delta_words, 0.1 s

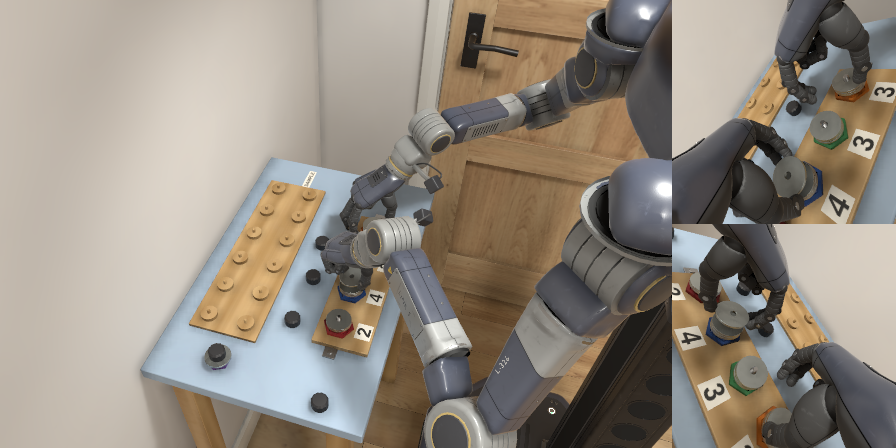R 69 868 840, 0 100 0, -97 0 -25, 51, tips 15 14 125, 24 80 125, 6 80 125, -10 40 66, -21 39 60. L 27 872 713, 1 100 0, 63 0 -77, 42, tips 15 -18 124, 24 -75 125, 6 -74 125, -10 -43 56, -22 -42 50. Base. Camera 935, 0 72 70, 100 0 0

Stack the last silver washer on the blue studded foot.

R right 0i500499500m500500500r500500500l500500500 L down 3 close 15t501491499i499504499m500504499r500501500l501501500 B500500500
